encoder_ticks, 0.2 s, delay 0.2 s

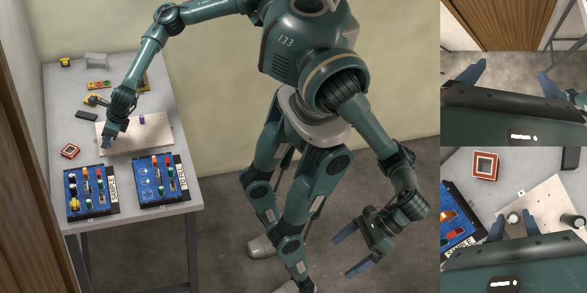R joints 70 24 -96 67 -125 66 82, 603 -188 858, 33 -17 -93, -46 -89 0, 38. L joints -35 16 84 117 -96 90 -66, 174 559 1016, 75 -3 -66, -24 -94 -23, 110. Torso joints 480. Base. Camera 760 1230 2300, -25 -64 -73, -93 36 0
2847,2326,961,2810,627,2796,2977,38,1653,2229,3004,3383,950,3074,1299,110,480,0,0,2048

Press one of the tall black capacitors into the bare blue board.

2847,2326,961,2809,627,2796,2976,0,1653,2229,3004,3383,950,3074,1299,110,480,0,0,2048
